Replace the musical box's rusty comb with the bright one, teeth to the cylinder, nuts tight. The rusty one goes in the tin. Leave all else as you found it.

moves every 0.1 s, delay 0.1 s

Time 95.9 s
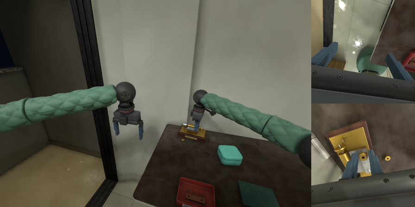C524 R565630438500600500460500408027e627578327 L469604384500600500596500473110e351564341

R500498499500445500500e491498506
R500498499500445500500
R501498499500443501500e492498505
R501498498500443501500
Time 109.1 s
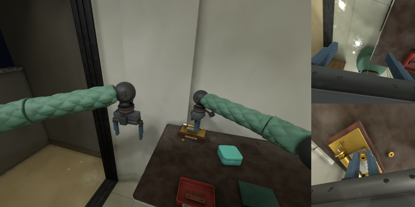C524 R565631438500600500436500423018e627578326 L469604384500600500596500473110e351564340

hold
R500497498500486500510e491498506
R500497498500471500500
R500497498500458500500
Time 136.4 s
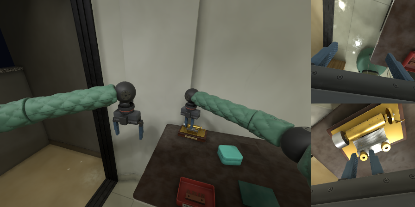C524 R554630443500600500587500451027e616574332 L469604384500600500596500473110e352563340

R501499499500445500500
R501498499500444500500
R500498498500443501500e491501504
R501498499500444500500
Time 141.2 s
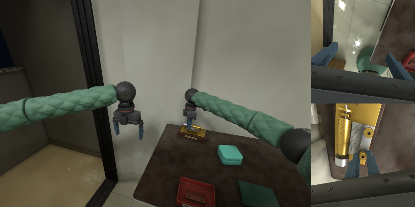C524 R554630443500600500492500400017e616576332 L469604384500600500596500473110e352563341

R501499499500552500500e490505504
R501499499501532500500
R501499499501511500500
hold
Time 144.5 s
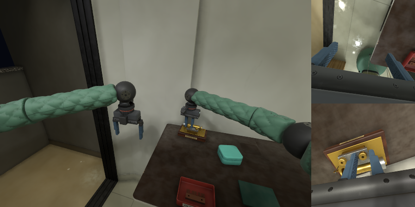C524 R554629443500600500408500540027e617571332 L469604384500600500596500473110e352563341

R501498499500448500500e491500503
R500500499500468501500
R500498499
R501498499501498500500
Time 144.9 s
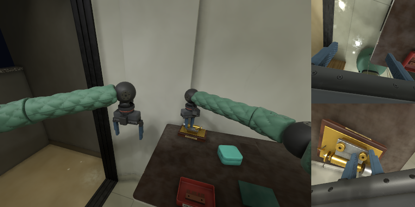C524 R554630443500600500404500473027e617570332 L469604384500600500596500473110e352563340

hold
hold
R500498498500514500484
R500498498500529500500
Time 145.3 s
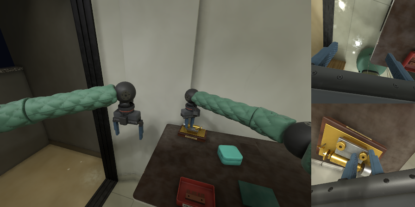C524 R554630443500600500404500471027e617570332 L469604384500600500596500473110e352563340

R500498499500541500500e489504505
R500498499500551500500
R500498499500555500500e489505505
R500498499500556500493
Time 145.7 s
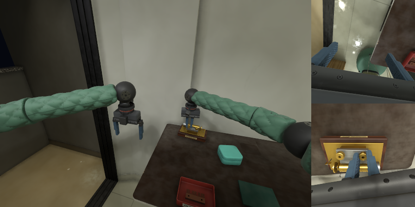C524 R554630443500600500404500528017e617570332 L469604384500600500596500473110e352563341

R500498499500557500500e490506503
R500498499500555500500
R500498499500557500504e489504505
R500498499500556500500
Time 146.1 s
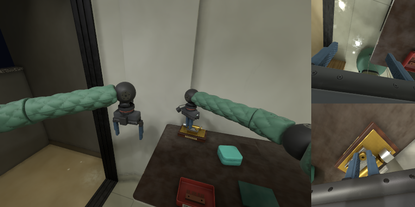C524 R554631443500600500456500590017e617572332 L469604384500600500596500473110e351564340

R500498499500555500500e490505504
R500498499500557500500
R500498499500556500500
R500498499500556500500e489505505
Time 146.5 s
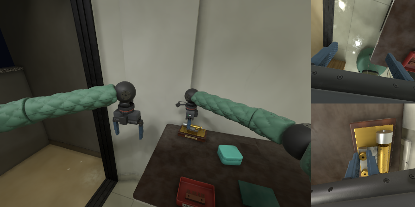C524 R554630443500600500538500593017e617572332 L469604384500600500596500473110e351563340

R500498499500556500500
R500498499501556500500
R500498499501556500500e491505504
R500498499500556500500
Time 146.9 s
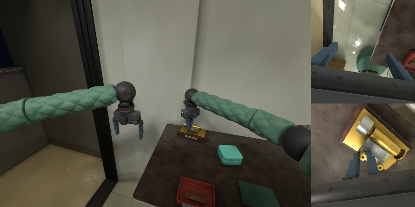C524 R554630443500600500594500534017e617573332 L469604384500600500596500473110e351563340

R500498499500556500500
R500498499500556500500e489506505
R500498499500557500500
R501498499500557500500e490505504
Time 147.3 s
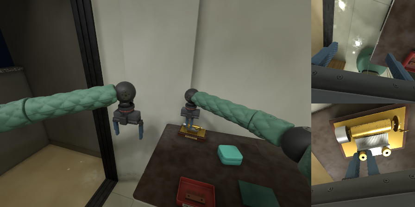C524 R554630443500600500588500453017e616574332 L469604384500600500596500473110e351563340

R501498499500555500500
R501498499500555500500e490506504
R500498499500556500500
R500498499500556500500e489506505
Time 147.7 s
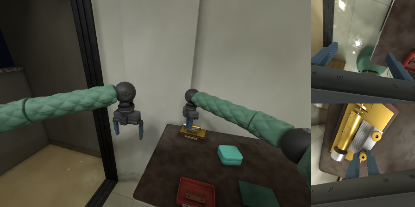C524 R554630443500600500524500403017e616575332 L469604384500600500596500473110e351563340

R500498499500556500500
R501498499500552500500
R501498499500533500500e490504504
R501498499500512500500
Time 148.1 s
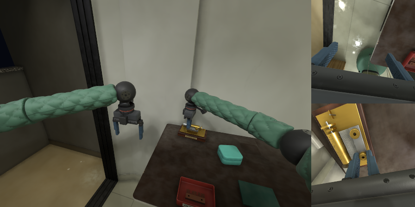C524 R554630443500600500445500416017e616577332 L469604384500600500596500473110e352563340

hold
hold
R500498499500486500511
R500498499500471500500
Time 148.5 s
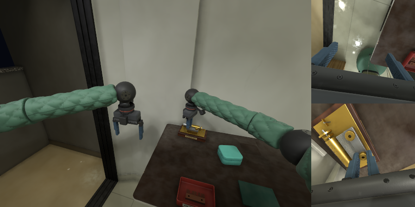C524 R554630443500600500437500423017e616577332 L469604384500600500596500473110e352563341

R500498499501458500500e491498505
R501498499501449500500
R501497499500446500500
R500499498500444500500e490499505
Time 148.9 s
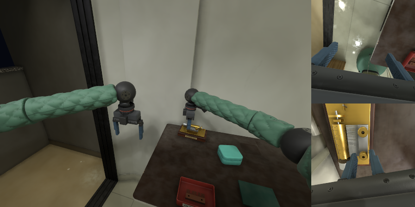C524 R554629443500600500489500401028e617575332 L469604384500600500596500473110e352563340

R500499498500444500500
R501498498500444500500
R501499498500445500500e491501504
R501499499500444500500
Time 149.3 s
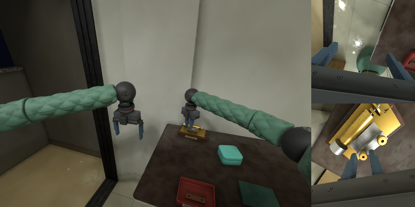C524 R554630443500600500567500426028e616574332 L469604384500600500596500473110e352563341

R501498499500444500500
R500498499500445500500e490501504
R500498499500444500500
R500497499500444500500e490501504
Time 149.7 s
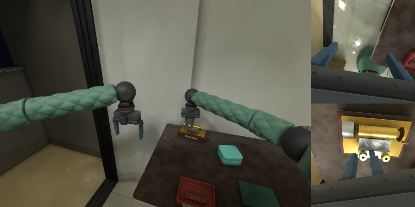C524 R554630443500600500600500500028e617573332 L469604384500600500596500473110e352563340

R500498498500444501500
R501498499500444501500e491500504
R501499499500445500500
R501497499501444500500
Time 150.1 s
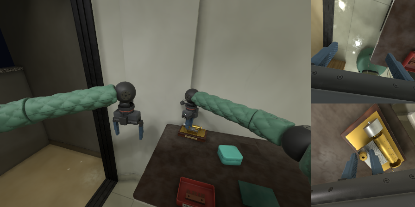C524 R554630443500600499567501574028e617573332 L469604384500600500596500473110e352563340

R500499498501445500500e491501505
R501499498500444500500
R500498499500444500500
R500498499500445500500e489502505
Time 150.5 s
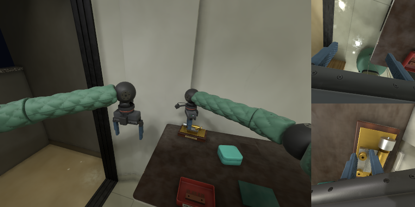C524 R554630443500600500489500599028e617571332 L469604384500600500596500473110e352563340

R501498499500444500500
R501498498501444500500e493501503
R500499498500444500500
R501498499500444500500
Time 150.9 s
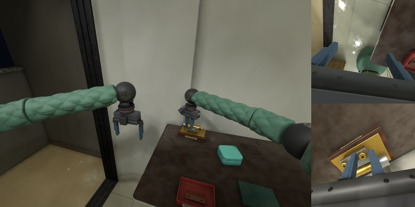C524 R554630443500600500419500558028e617571332 L469604384500600500596500473110e352563340

R500499499500444501500e491503503
R501499498500449501500
R501497498500467500500
hold
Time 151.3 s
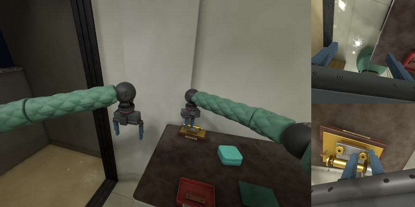C524 R554630443500600500402500481028e617571332 L469605384500600500596500473110e352564340

R500498499501498500500
hold
hold
R500499499500514500484
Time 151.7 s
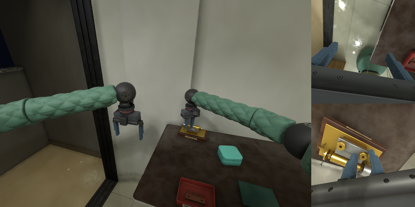C524 R554630443500600500404500471028e617571332 L469605384500600500596500473110e352564340

R500499499500529500500e490502504
R500499498500542500500
R500497499500551500500
R500497499500555500500e490506503
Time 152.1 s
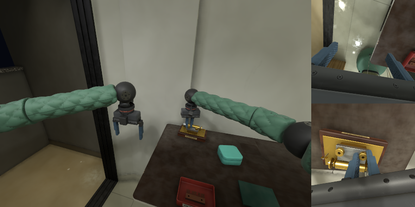C524 R554630443500600500400500509018e617570332 L469604384500600500596500473110e352563340

R500498499500556500492
R500498499500556500500e490505503
R500498499500556500500
R500498499500557500500e490504504
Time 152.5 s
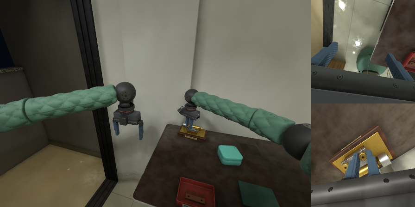C524 R554631443500600500438500579017e617571332 L469604384500600500596500473110e351564340

R500498499500556500500
R500498499500556500500
R500498499500555500500e490504504
R500498499500555500500
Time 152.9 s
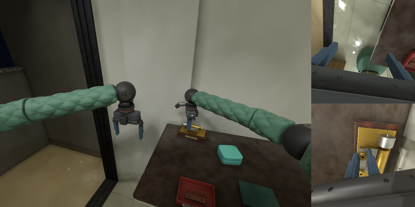C524 R554630443500600500519500598017e617572332 L469604384500600500596500473110e351563340

R500498499500556500500
R500498499501556500500e491505504
R500498500501555500500
R500498500500555500500
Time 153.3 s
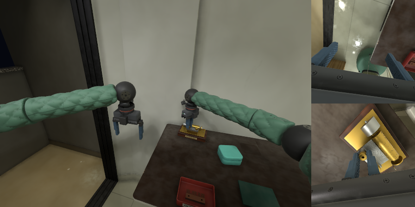C524 R554630443500600500586500551017e617572332 L469604384500600500596500473110e351563340

R500498500500557500500e489507504
R500498500501557500500
R501498500501556500500e491505504
R501498500501556500500
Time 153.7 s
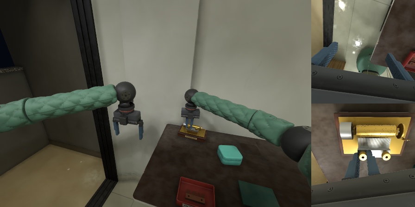C524 R554630443500600499596500472017e616574332 L469604384500600500596500473110e351564341

R501498500501557500500e491505504
R501498499500555500500
R501498499500556500500
R501498499500557500500e490506504
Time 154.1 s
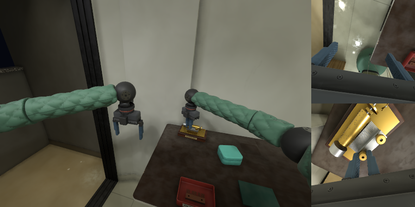C524 R554630443500600500544500410017e616575332 L469604384500600500596500473110e352563341

R501498499500556500500
R501498499500555500500e490505504
R501498499500551500500
R501498499500533500500
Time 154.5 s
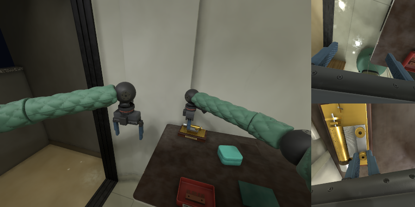C524 R554630443500600500462500407017e616577332 L469604384500600500596500473110e352564340

R501498499500513500500
hold
hold
R501498499500486500510
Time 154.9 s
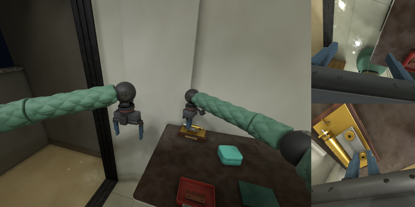C524 R554630443500600500436500423017e616578332 L469604384500600500596500473110e352563340

R501498499500471500500e490499505
R501498499500458500500
R501498499500448500500
R500498498500445500500e491498504
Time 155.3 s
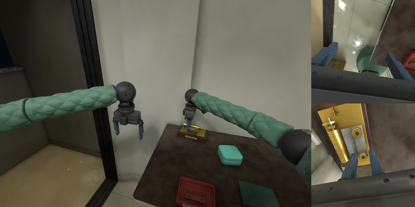C524 R554630443500600500470500405027e616576332 L469604384500600500596500473110e352563341

R500498498500444500500
R501498499500445500500
R500499499500444500500e490500504
R500499499500444500500
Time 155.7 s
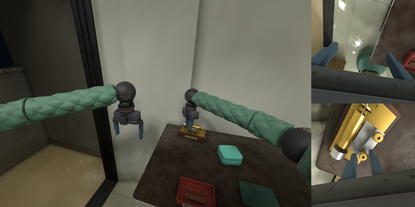C524 R554630443500600500550500414027e616575332 L469604384500600500596500473110e352563341

R501498498500445500500e492499503
R501499498500444501500
R501497499500443501500
R500498499500444500500e490499504
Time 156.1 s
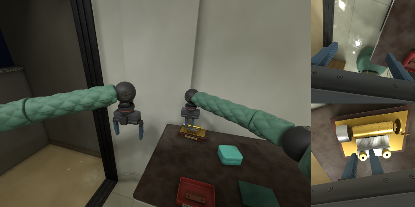C524 R554630443500600500598500479027e617574332 L469604384500600500596500473110e352563340

R500498499501444500500
R500498499501443500500
R501499498500445500500e490501505
R501498498500444500500
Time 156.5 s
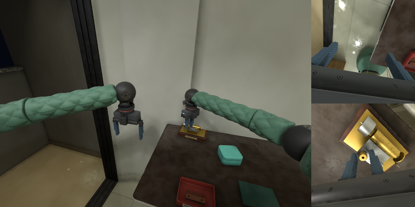C524 R554630443500600500581500559027e617573332 L469604384500600500596500473110e352563340

R501497499500444500500
R500499499500443500500e490503503
R500499499500444500500
R501498498501445500500e492501504
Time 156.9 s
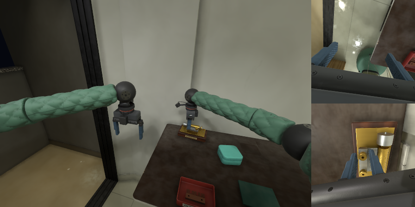C524 R554630443500600500510500600027e617572332 L469604384500600500596500473110e352563340

R500499498501444500500
R501498499500444500500
R500498499500445500500e490501504
R500498499500444500500
